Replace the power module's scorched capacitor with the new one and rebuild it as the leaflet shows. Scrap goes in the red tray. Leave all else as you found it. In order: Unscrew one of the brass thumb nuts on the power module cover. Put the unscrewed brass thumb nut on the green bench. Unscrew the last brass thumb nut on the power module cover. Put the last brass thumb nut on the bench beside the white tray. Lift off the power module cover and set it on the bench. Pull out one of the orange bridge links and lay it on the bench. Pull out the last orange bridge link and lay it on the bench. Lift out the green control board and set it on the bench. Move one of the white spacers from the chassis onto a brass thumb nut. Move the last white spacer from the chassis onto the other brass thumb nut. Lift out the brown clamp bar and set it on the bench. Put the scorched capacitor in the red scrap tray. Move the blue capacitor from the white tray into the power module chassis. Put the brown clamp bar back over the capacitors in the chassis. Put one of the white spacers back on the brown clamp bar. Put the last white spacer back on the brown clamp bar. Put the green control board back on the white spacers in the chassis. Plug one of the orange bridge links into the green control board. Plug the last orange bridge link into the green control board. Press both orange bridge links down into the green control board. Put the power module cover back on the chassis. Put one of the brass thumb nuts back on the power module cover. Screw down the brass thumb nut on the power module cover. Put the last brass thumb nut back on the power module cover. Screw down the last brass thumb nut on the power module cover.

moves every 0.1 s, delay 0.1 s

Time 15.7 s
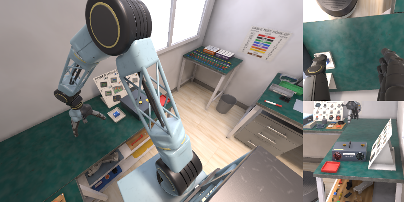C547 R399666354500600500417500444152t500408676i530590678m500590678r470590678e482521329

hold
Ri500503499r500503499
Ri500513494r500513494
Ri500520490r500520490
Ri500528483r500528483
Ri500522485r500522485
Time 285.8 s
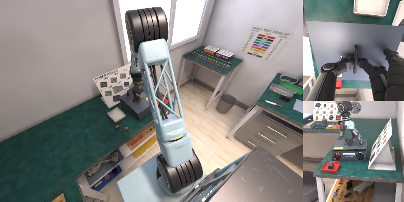C547 R469685432494600504428493569000t500495672i530595676m500507677r470596676e496531354

hold
R501500499
R501500500
hold
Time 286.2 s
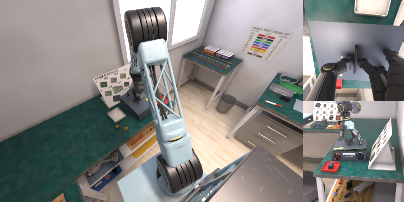C547 R469686432495600504428493569000t500495672i530595676m500507677r470595676e495531354

R500499500t500519489
hold
hold
R499499500499500499500
R499500500498499498500
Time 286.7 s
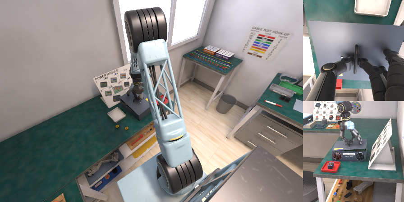C547 R469686432495600504428494569000t500495672i530595676m500507677r470595676e494531354

R498500500498499497500
R499499500498500498500
R500499499499500499500
R500499500
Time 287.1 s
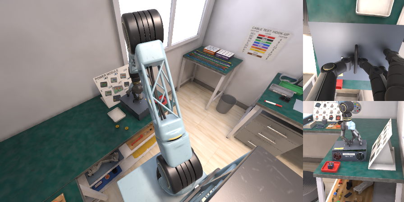C547 R468686432498600501427498569000t500495672i530595676m500507677r470595676e492532355

hold
hold
R500498500499500499500
R500499501
R500499501499501499500
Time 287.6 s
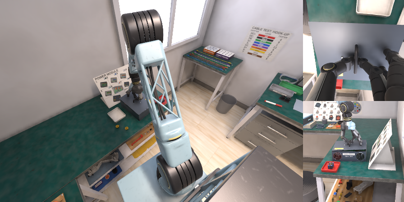C547 R468686432499600500427499569000t500495672i530595676m500507677r470595676e492533355

R500500500499501499500
R499499500499501499500
R500499500499501499500
hold
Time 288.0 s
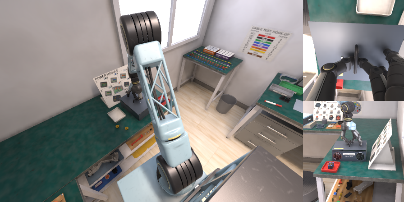C547 R468687432501600499428501570000t500495672i530595676m500507677r470595676e490534356

R500499500
R500499500500500499500
hold
hold
